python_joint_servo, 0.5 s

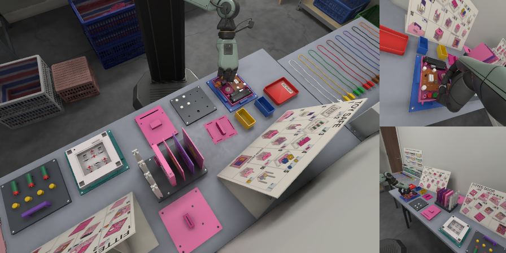R joints -54 -7 95 -33 -69 64, 399 276 45, 0 0 -100, 100 -6 0, 0, tips 22 43 129, 25 67 131, 8 54 76, -14 51 67. Torso joints 819. Base. Camera 988 53 770, -45 5 -89, 9 100 1
arm.servo_j([-0.936, -0.122, 1.654, -0.573, -1.201, 1.115])
arm.gripper.move(0.000)
arm.move_thumb(0.022, 0.043, 0.129)
arm.move_index(0.025, 0.067, 0.131)
arm.move_middle(0.008, 0.054, 0.076)
arm.move_ring(-0.014, 0.051, 0.067)
torso.move(0.819)
base.move(0.000, 0.000, 0.000)

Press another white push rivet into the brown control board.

arm.servo_j([-0.927, -0.125, 1.642, -0.561, -1.169, 1.123])
arm.move_thumb(0.023, 0.050, 0.126)
arm.move_index(0.026, 0.061, 0.128)
arm.move_middle(0.008, 0.053, 0.077)
arm.move_ring(-0.013, 0.051, 0.067)
